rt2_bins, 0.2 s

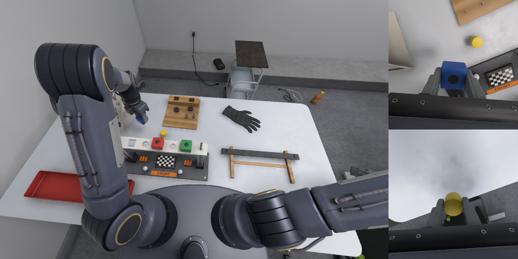R 169 -650 95, 0 -1 -100, 93 -38 1, 32. L 490 255 176, 1 -1 -100, -57 -82 0, 41. Base. Head 0 58. Camera 42 -2 786, 53 0 -85, 0 -100 0

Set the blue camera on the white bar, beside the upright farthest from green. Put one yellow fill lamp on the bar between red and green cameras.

0 128 128 128 128 128 128 208 104 129 157 128 127 149 190 128 128 128 128 128
